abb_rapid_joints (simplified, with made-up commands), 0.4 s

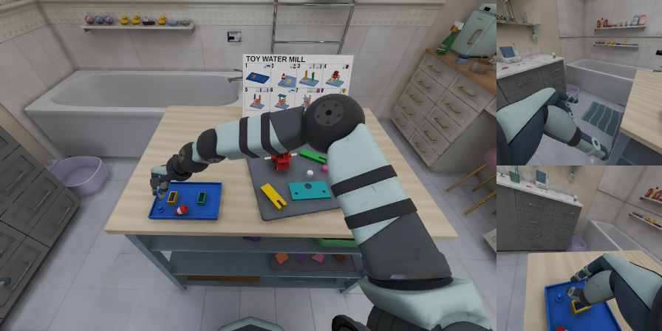R joints 115 6 57 88 19 -4 -15, 522 130 73, -22 41 -88, 89 46 -1, 4, tips 12 27 105, 15 49 107, 6 37 60, -9 34 54. L joints 135 122 82 135 71 5 -19, 380 401 145, 48 -57 -67, -77 -64 0, 61, tips 13 11 103, 13 -89 104, 5 -37 63, -9 -34 56. Torso joints 668. Base. Head -16 47. Camera 131 -20 551, 65 -19 -73, -28 -96 0
T_ROB_R: MoveAbsJ [114.9,6.2,56.6,88.2,19.3,-3.7,-15.3], v10, fine, tool0;
T_ROB_R: g_MoveTo 3.8;
T_ROB_R: Set_thumb [12.0,26.5,104.6];
T_ROB_R: Set_index [15.3,49.3,107.2];
T_ROB_R: Set_middle [5.6,36.5,60.5];
T_ROB_R: Set_ring [-8.8,33.9,53.8];
T_ROB_L: MoveAbsJ [134.5,121.5,82.2,135.4,70.8,4.7,-19.3], v10, fine, tool0;
T_ROB_L: g_MoveTo 60.8;
T_ROB_L: Set_thumb [12.7,10.6,103.2];
T_ROB_L: Set_index [13.1,-88.8,103.9];
T_ROB_L: Set_middle [5.3,-36.7,62.7];
T_ROB_L: Set_ring [-8.7,-33.8,55.9];
Set_torso [668.1];
Set_base [0.0,0.0,0.0];
Set_head [-16.1,47.0];

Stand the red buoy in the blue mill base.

T_ROB_R: MoveAbsJ [122.4,1.0,56.6,88.6,33.8,-7.5,-3.8], v80, fine, tool0;
T_ROB_R: g_MoveTo 30.9;
T_ROB_R: Set_thumb [12.0,9.3,104.4];
T_ROB_R: Set_index [13.6,69.4,106.4];
T_ROB_R: Set_middle [5.6,36.6,62.1];
T_ROB_R: Set_ring [-8.8,33.9,55.0];
T_ROB_L: MoveAbsJ [134.5,121.5,82.2,135.3,70.8,4.7,-19.3], v10, fine, tool0;
T_ROB_L: g_MoveTo 60.6;
T_ROB_L: Set_thumb [12.6,10.3,103.3];
T_ROB_L: Set_index [13.8,-89.0,104.3];
T_ROB_L: Set_middle [5.3,-36.7,62.6];
T_ROB_L: Set_ring [-8.7,-33.4,56.1];
Set_base [0.0,0.1,0.0];
